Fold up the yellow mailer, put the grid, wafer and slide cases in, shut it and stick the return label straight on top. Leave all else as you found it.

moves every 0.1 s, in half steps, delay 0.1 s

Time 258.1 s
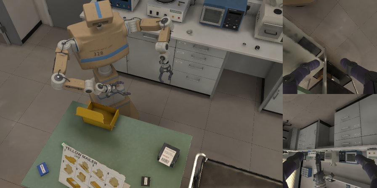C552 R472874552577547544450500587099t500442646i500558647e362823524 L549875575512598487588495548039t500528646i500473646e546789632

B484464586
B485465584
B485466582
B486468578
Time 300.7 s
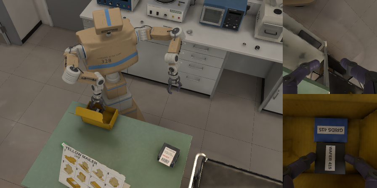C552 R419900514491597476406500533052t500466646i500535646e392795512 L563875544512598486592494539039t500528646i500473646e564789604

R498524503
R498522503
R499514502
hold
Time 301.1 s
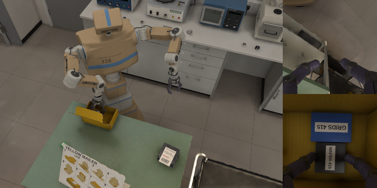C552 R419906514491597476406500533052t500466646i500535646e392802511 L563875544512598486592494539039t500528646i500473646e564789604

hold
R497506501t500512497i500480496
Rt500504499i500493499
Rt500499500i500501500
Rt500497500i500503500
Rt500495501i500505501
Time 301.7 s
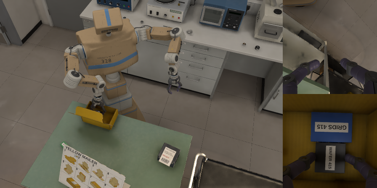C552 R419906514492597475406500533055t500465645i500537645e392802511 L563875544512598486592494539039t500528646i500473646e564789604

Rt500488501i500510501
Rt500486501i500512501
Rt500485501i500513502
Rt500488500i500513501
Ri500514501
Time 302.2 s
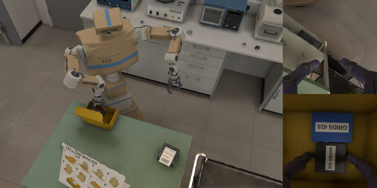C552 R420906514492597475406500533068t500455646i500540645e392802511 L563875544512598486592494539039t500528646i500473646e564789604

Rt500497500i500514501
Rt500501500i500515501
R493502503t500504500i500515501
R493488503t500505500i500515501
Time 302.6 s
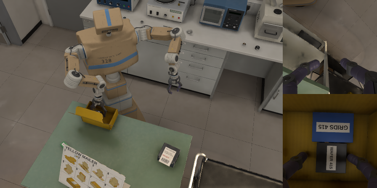C552 R420906513491597476406499533077t500448646i500542646e393802511 L564875544512598486592494539039t500528646i500473646e564789604

R493468503t500505501i500506501
R496446502t500508500i500483499
R499434502t500520498i500460494
R499426502t500500499i500497500
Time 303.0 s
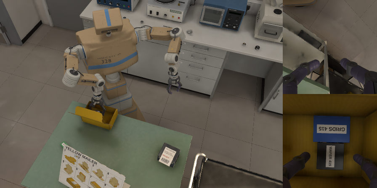C552 R419899514492597476405500533071t500457646i500545647e389795512 L563875544512598486592494539039t500528646i500473646e564789604

R499420502t500494500i500507500
R499416502
R499422502
R499448502
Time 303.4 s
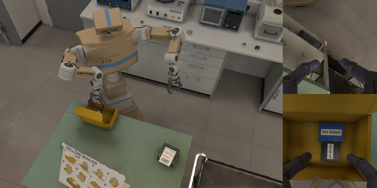C552 R419885514492597475405500533070t500456646i500542647e385786515 L563875544512598486592494539039t500528646i500473646e564789604

hold
R499496502
hold
R497492501500502500500t500505500i500495500
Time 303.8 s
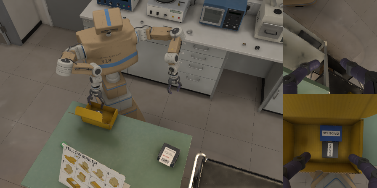C552 R419878514492597476405500533073t500455646i500544646e383782517 L563875544512598486592494539039t500528646i500473646e564789604

R492468497497514493500e479472513
R487438491496526488500t500505500i500495500e458446530
R483422489497532483500t500504500i500494500e442444536
R482424488497532483500t500512499i500483498e438462531
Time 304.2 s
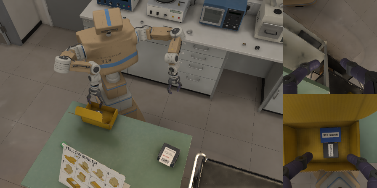C552 R418870512494597475410506544063t500460646i500540646e376773522 L563875544512598486592494539039t500528646i500473646e564789604

R478424485497532483500t500505500i500493500e435472529
R473426482497534483500t500498500i500503500
R467428480497534483500
R463434480498534484500e436484534
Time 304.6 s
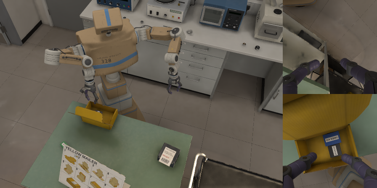C552 R414857509499596473422517561049t500466646i500531646e365769527 L563875544512598486592494539039t500528646i500473646e564789604

R458436477500534483500e437484540
R455440474500534483500e438494535
R450450471500532483500e443510524
R446460466500532483500
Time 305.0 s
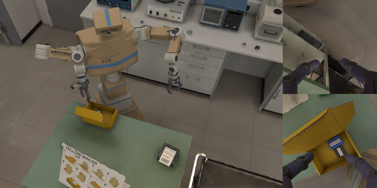C552 R406844504505596472442526577059t500461646i500538646e351767535 L563875544512598486592494539039t500528646i500473646e564789604

R445468460500532483500
R442476457500534483500
R444488455501534484500
R445498453501534484500
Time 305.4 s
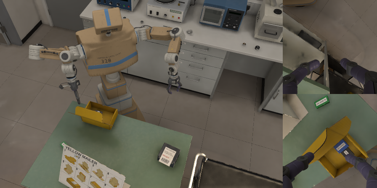C552 R394837494512595470468532589059t500461646i500538646e336774538 L563875544512598486592494539039t500528646i500473646e564789604

R449508451501532484500
R449518447501532484500
R452528446502532482500
R456536444502534482500
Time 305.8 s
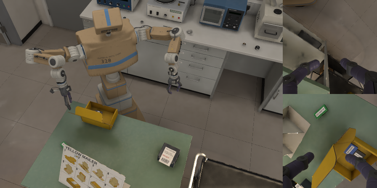C552 R383840484517594469493532594059t500461646i500538646e330783538 L563875544512598486592494539039t500528646i500473646e564789604

R461542443502534482500
R467548444502532482500
R472554445503532481500
R474558446503532481500
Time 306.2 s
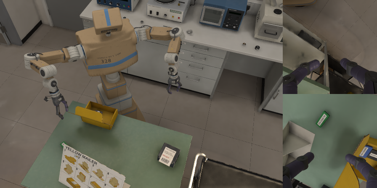C552 R375849471522592468519528594059t500461646i500538646e327792535 L563875544512598486592494539039t500528646i500473646e564789604

R475560447503532481500e502540479
R479562449505530482500e502546479
R482562452506532480500e506546477
R485560454505530482500e510538478
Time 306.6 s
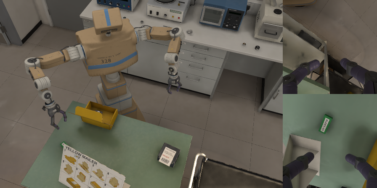C552 R370863460527591467543519588059t500461646i500538646e327800531 L563875544512598486592494539039t500528646i500473646e564789604

R485560454506530480500
R486558457506532480500
R487556458507532478500
R490552462506528480500
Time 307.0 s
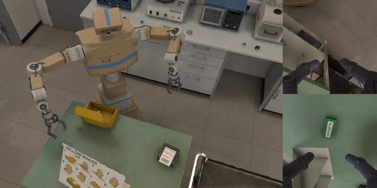C552 R366875451532588466564507577059t500461646i500538646e330806527 L563875544512598486592494539039t500528646i500473646e564789604

R495532475503518488500
R502510494
hold
hold
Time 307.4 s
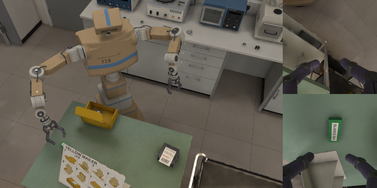C552 R364881446535587465572500570059t500461646i500538646e332808525 L563875543512598487592494539039t500528646i500473646e564789604

hold
hold
R503496502
R505494503
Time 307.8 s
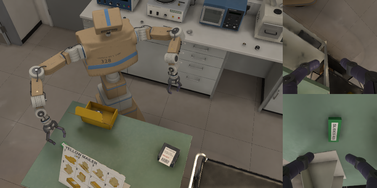C552 R365881446535587464572500570059t500461646i500538646e332808525 L563875544512598486592494539039t500528646i500473646e564789604

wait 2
R502496504
hold
R505512503
R509546504500498500500
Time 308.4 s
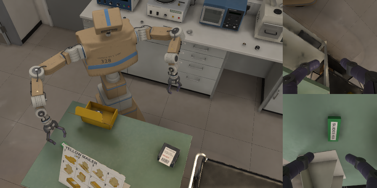C552 R365881446535587464572500570059t500461646i500538646e332809525 L563875544512598486592494539039t500528646i500473646e564789604

R514574504500496500500
R515582503498496499500
R512572503
R508556503
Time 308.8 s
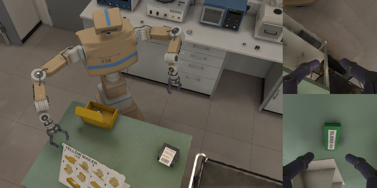C552 R368897446536587466570500571059t500461646i500538646e335815523 L563875543512598487592494539039t500528646i500473646e564789604

R506544502
R504536501
R504530501
R502514501
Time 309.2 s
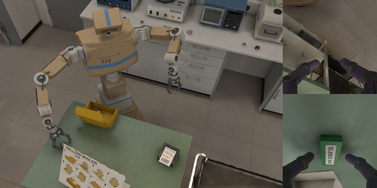C552 R369906446536587465570500572059t500461646i500538646e337820521 L563875544512598486592494539039t500528646i500473646e564789604

Ri500500501
Rt500500501
hold
Rt500511501i500490501
Rt500512500i500488500
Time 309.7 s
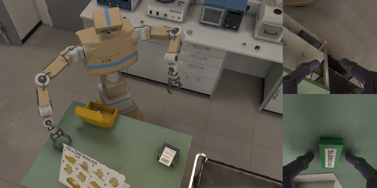C552 R369907445536586464570500571059t500462646i500538646e337820521 L563875544512598486592494539039t500528646i500473646e564789604

Rt500512500
Rt500512500i500488500
Rt500507498i500492498
Rt500514496i500484495
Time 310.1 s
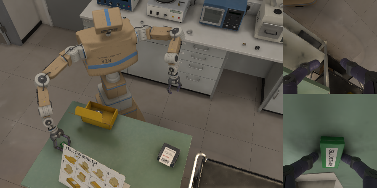C552 R369906445536586464570501571037t500472647i500526647e337820521 L563875544512598486592494539039t500528646i500473646e564789604

Rt500520493i500476491
Ri500478492
R501504510t500518495i500479493
hold
R501498510
